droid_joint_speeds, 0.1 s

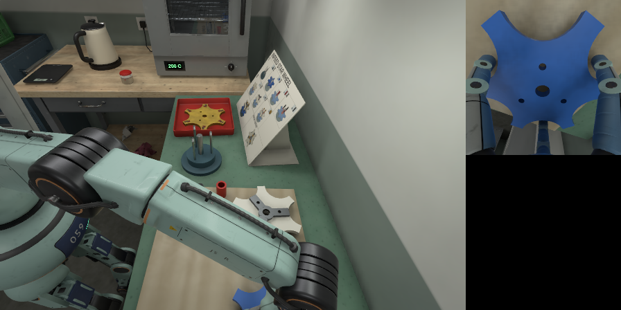R joints 20 65 40 1 71 -20, 650 -236 39, -1 0 -100, 100 0 -1, 142, tips 0 -82 147, 71 41 147, -71 41 147. Torso joints 315. Base. Camera 539 -347 631, 2 72 -70, 100 0 3

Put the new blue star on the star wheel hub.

[0.00, 0.00, 0.00, 0.00, 0.00, 0.00, 0.10, 0.000, 0.060, 0.000, -0.060, -0.030, 0.000, 0.050, -0.030, 0.000, 0.000, 0.000, 0.000, 0.00]
